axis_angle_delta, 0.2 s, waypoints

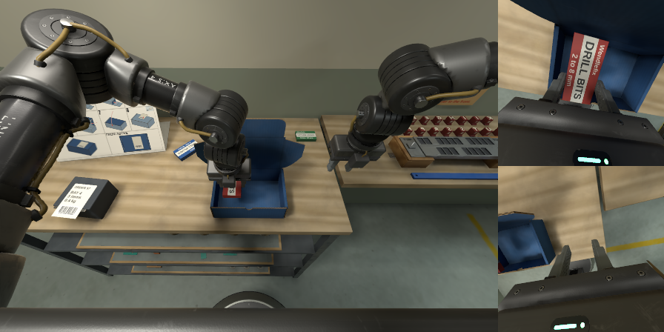R 478 -251 188, 18 0 -98, -1 -100 0, 40. L 470 52 117, 21 0 -98, 0 -100 0, 54. Base. Head 0 52. Camera 126 1 641, 62 0 -79, 0 -100 0

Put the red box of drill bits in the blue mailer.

right position: 0.0 -0.1 0.0
left position: 0.0 0.1 -3.5; rotation: 0.32 -0.77 -0.55 0.1; gripper: 5.2
base: 0.0 0.0 0.0
